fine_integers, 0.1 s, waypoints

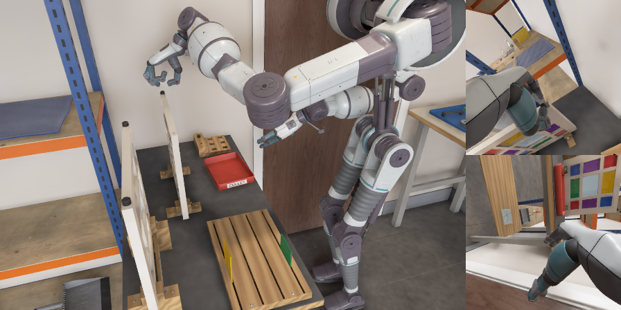R 300 -269 -19, 37 -63 -69, 86 52 -1, 119, tips 21 -14 152, 30 130 154, 6 130 154. L 752 -113 335, 6 0 -100, -99 -9 -6, 11, tips 24 -36 133, 26 -81 135, 9 -54 92. Base. Camera 643 1110 774, -9 -85 -53, -99 13 -4
29997,-26861,-1899,11670,20817,-5197,11900,2137,-1365,15189,2991,12969,15356,576,13034,15448,75184,-11299,33491,-22889,20937,-608,1107,2381,-3586,13291,2593,-8053,13473,861,-5414,9160,0,0,0

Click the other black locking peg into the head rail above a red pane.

29945,-26792,-1966,11661,20821,-5280,11900,2124,-1353,15192,2996,12954,15362,572,13022,15453,72864,-14286,31791,-21776,22121,-639,1204,2385,-3571,13309,2538,-8150,13501,861,-5417,9283,-77,48,4
